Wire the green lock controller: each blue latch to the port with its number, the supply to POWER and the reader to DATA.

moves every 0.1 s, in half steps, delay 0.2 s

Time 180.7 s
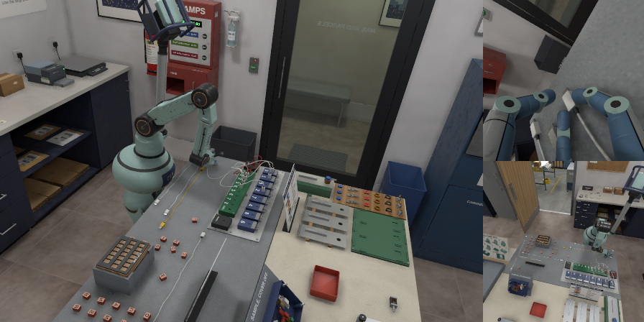C531 R482780700525550583485587452018t500484647i516509647m485509647e473662646

R500508500t500504498i492496496m508497496
R500506500t500512493i482491489m518491489
Rt500518488i473487481m528486481
Rt500517489i471488479m529487479
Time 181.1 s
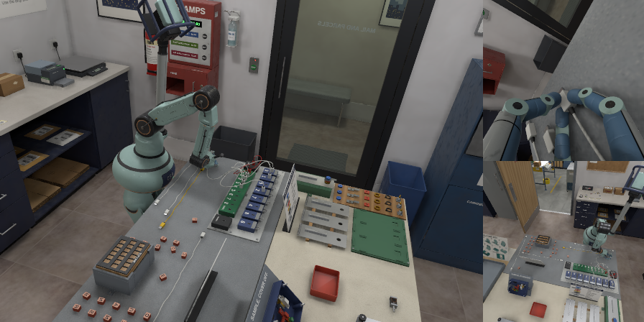C531 R482782700525550583485587452009t500491644i514504646m487504646e475664645

Rt500513492
R500490500
R500480500t500511493m529488479
R500468500
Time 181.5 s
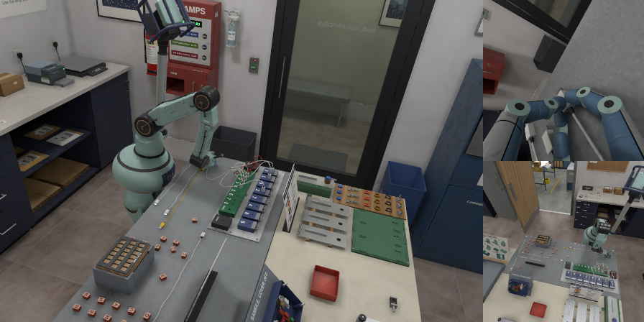C531 R482781700525550583485587452005t500495642i513503645m488503645e474664646

R500462500i471489479
R500460500
R498462501
R500476500
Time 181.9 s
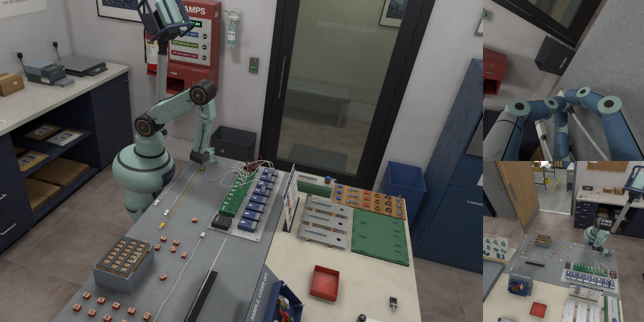C531 R482774700525550583485587452005t500495642i513502645m488503645e469655648

hold
hold
R500500500i470490479m529489478
R500498500
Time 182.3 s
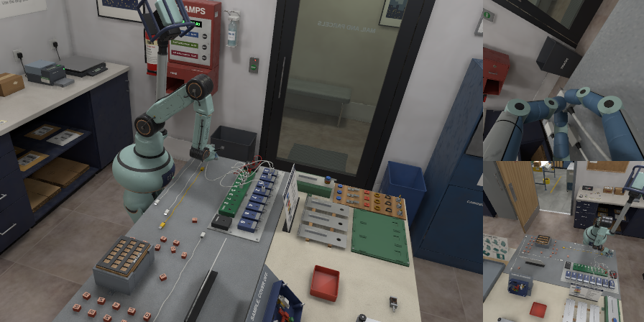C531 R482770700525550583485587452005t500495642i513502645m488503645e466652649

R500486500
R502470496497500500500
R507450486491500502500
R514432476487500506500
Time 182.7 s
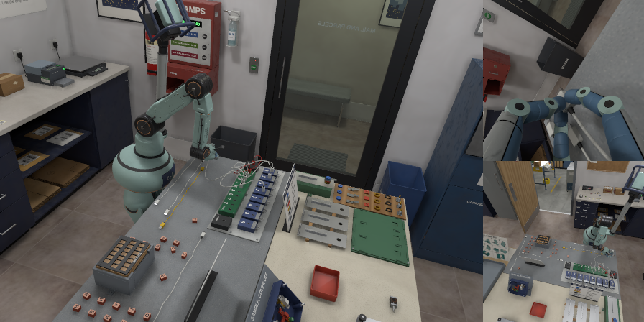C531 R482767699525551583486586452005t500495642i513503645m488503645e463649650

R523420462482500507500
R531418450477498506500t500510494i469491479m530490479
R541430434471498509500
R548446423469500510500
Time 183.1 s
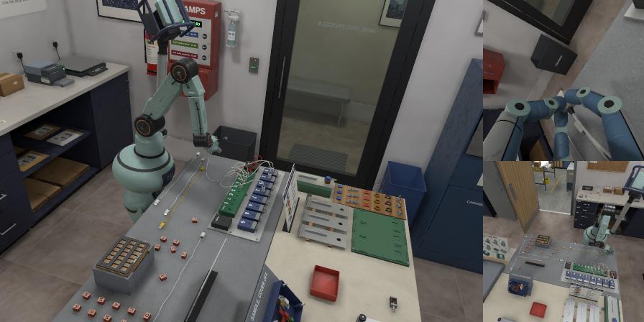C531 R487751691522562575482578440005t500495642i513503645m488503645e442632657

R555464415468500511500
R555478413466500513500i469491478m530490478
R555490413463500512500
R556498411461500512500
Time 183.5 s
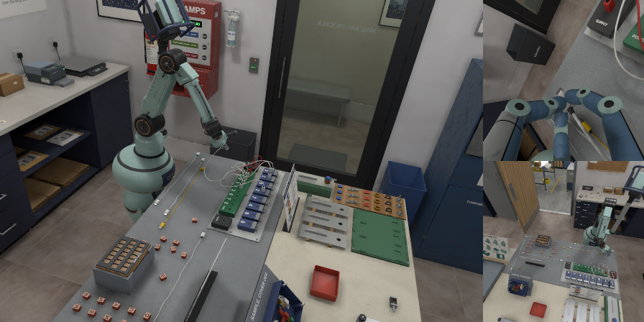C531 R497743673516580558477560423005t500495642i513503645m488503645e434628660

R556500411459500513500
R556500414459498513500
R556500414459498513500t500509494m531491478
R556502411459500513500
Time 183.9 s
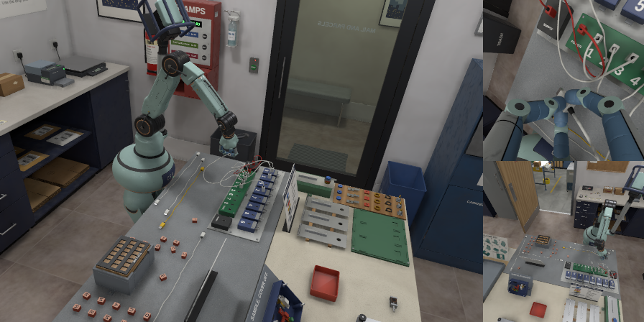C531 R509742653507594532473533410005t500495642i513503645m488503645e440631658

R555504413459500513500t500509495
R556506414459498513500
R556506414459498513500i468491477
R555506413461498512500
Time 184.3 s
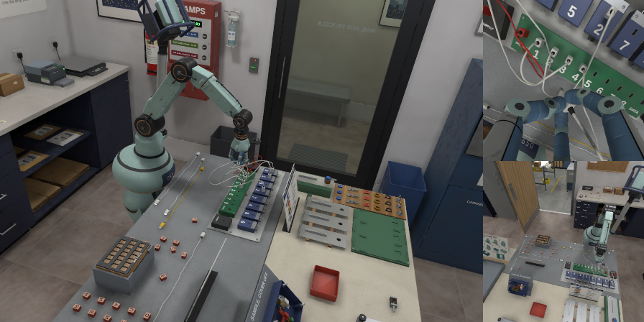C531 R521742632497600503471502404005t500495642i513503645m488503645e451638656

R555510413463498512500m531490477
R553514414466500513500
R555524415468500511500t500508495
R551536418469498510500
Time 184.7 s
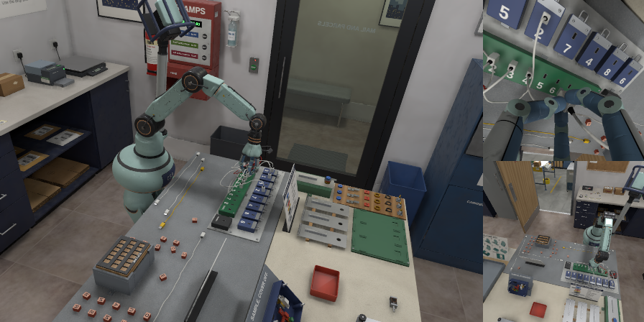C531 R533743612488596476473474407005t500495642i513503645m488503645e464649652

R542558431474498509500
R530576452478498508500
R517582473485498504500
R506576492494498502500
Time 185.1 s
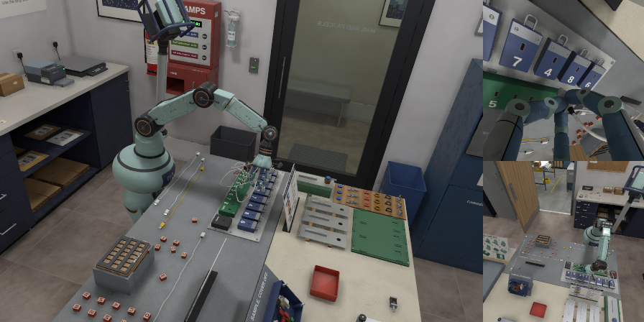C531 R542753596482589458475454414005t500495642i513503645m488503645e476665648

R498556501
R498536501m532490477
R498518501t500507496i467491476
R498506501500500500500
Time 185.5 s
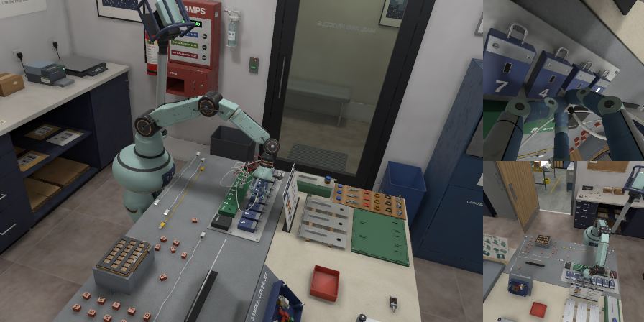C531 R543765595482588455476452416005t500495642i513503645m488503645e480672647

Rm531491477
Ri467492476
R500502500
R501506502
R504512502i468492477
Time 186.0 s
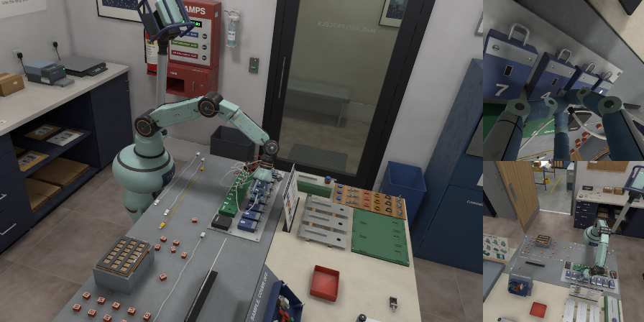C531 R542766595482588455476452416005t500495642i513503645m488503645e480672647

R504514502
R503514503i467492476
R501512502m532491477
R500508500t500506497
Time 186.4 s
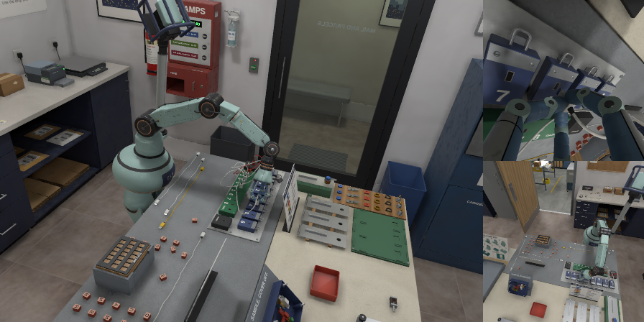C531 R543768595482588455476452416005t500495642i513503645m488503645e481674647

R500508500i468492477
R500508500
R500508500
R500510500496500501500i467492477
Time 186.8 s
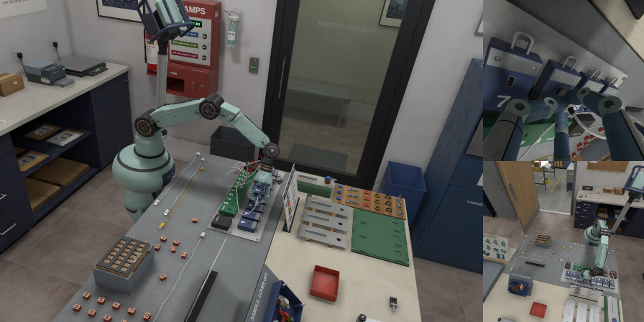C531 R543770596482588455476452416005t500495642i513503645m488503645e481675647

R500512500494500502500
R501514502494500502500
R500518500t500505497
R499520498
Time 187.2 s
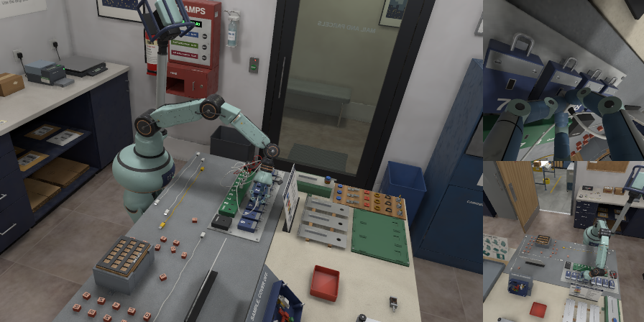C531 R544770596481586452476449418005t500495642i513503645m488504645e482676648

R497518497
Rt500504498
hold
hold
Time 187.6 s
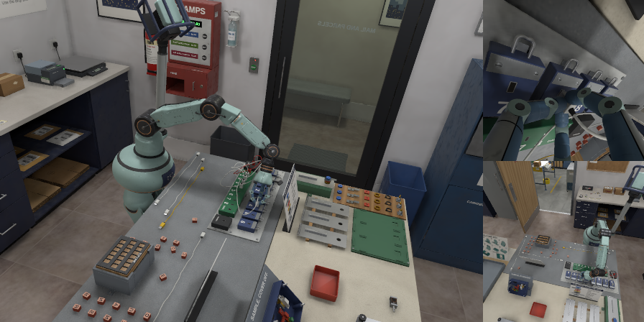C531 R544771596481585451476448418004t500496642i513504645m488504645e483676648

R497506500t500502500i469493479m530492479
R496500501500500500500t500501500i478491486m523494486
R497500500t500501499i491498496m509498496
Rt500500499i500501500m499501500
Rt500498499i502502500m498502500
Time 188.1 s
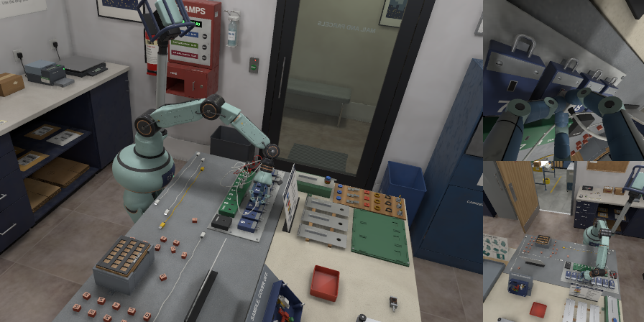C531 R543771596482585451476448418005t500495643i514503645m488504645e482675649

Rt500495500i503503500m496502500
R500500500t500488503i505505500m495505500
Rt500488504i505506501
Rt500491504i502504501m498504501
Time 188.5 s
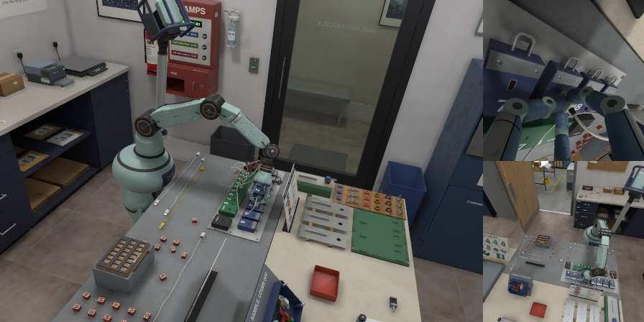C531 R543771596481585451476448418013t500491642i517506645m484506645e482675649

R500498500504500499500t500495502i500502501
R497492497519500492500t500497501
R498484494535500486500i499500500
R497480490544502484500
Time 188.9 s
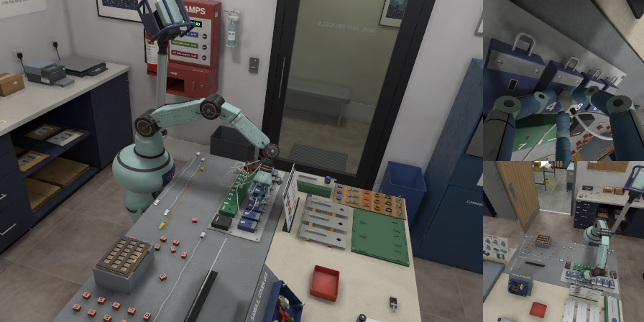C531 R543771596482587454476451416026t500480646i520511646m481511646e481674647

R499482490546502483500
R498484491546500483500
R498484491543500483500t500505500i496498500m504498500
R498488494528500490500
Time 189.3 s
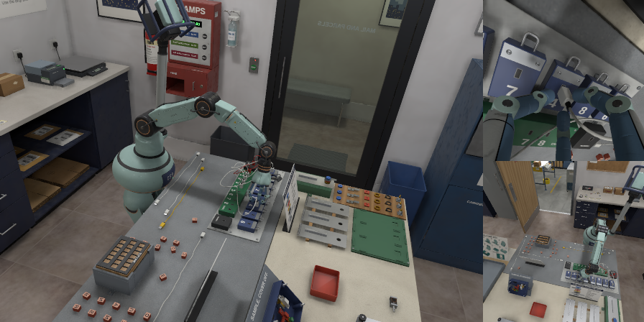C531 R543767595493598483471482406027t500479646i519511646m481511646e475669638

R500496497510500497500i496498500m504498500
Rt500505500i496498500m504497500
Ri496498500m504497500
Rt500505500i496498500m504497500
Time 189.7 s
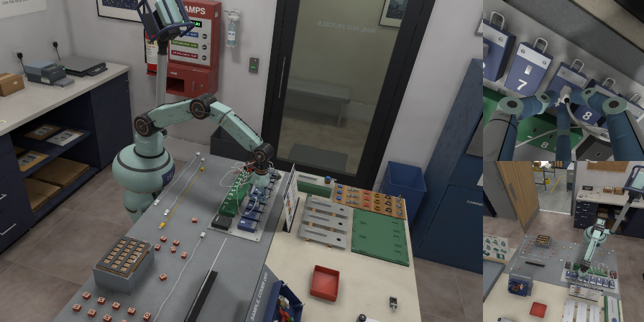C531 R543765595500600500471500404018t500484646i515509647m485509647e473669634

Rt500504500i496498500m505498500
Rt500502499i497498498m504498498
Rt500507496i490494494m510494494
Rt500503499i496498498m504498498
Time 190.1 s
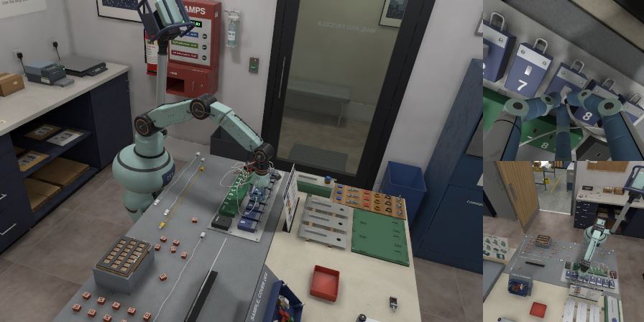C531 R543765595500600500471500404007t500489646i511506647m490506647e473669634

Rt500505498i493496497m507496497
Rt500503499i495498498m505498498
hold
R500508500
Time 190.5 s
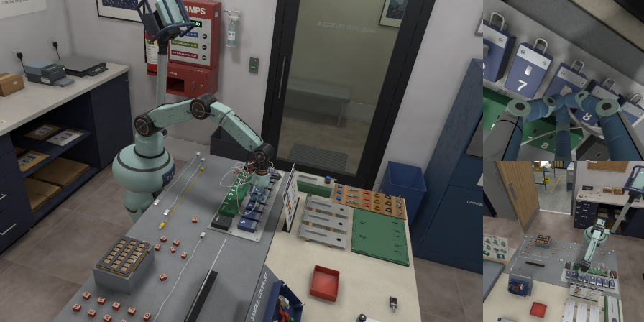C531 R543765595500600500471500404001t500492645i508504645m493503645e473669634

R500516500t500498501i501501501m500501501
R498520501t500502499i495498498m505498498
R498526501
R500528500t500504498i493498497m506498497
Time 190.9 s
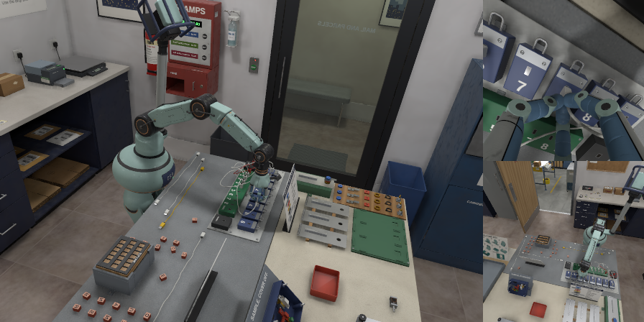C531 R543766595500600499471499404002t500491646i509503645m492503645e473670634

R500532500t500505498i493499497m507498497
R500528500t500506497i492498496m508498496
R500530500t500507497i491498496m510498496
Rt500507496i489498496m510497496
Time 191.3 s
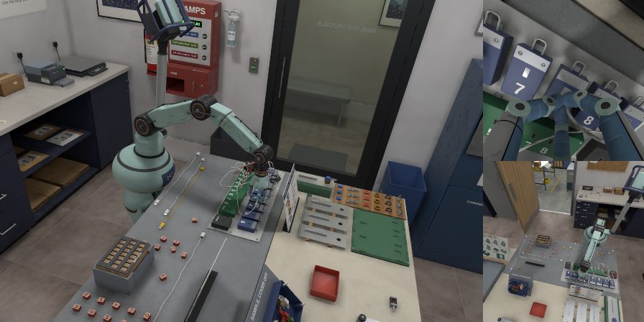C531 R543768595500600499471499404001t500492645i509501644m492501644e474671634

Rt500508496i488497496m512497496
Ri487497495m513496495
Rt500509495i486496494m514496494
R500526500t500510495i486496493m515495493
R498514501t500511494i485495492m516495492
R496500501500500500500
